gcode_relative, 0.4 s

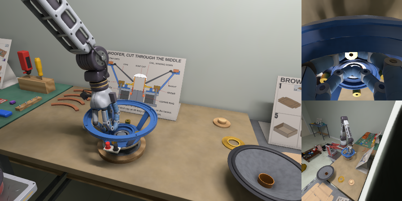R 638 -253 82, -1 -19 -98, 100 -8 0, 13, tips 18 -15 145, 18 14 145, -18 5 145, -18 -4 145. Base. Camera 108 -533 488, 87 21 -45, 26 -96 5

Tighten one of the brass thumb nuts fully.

G91 G1 X-0.8 Y0.1 Z-0.1 A0.0 B0.0 C-4.3 S0.0
M100 (thumb) -0.5 -6.1 6.0
M100 (index) 0.0 7.7 10.2
M100 (middle) 0.0 7.1 10.8
M100 (ring) 0.0 -8.0 10.8
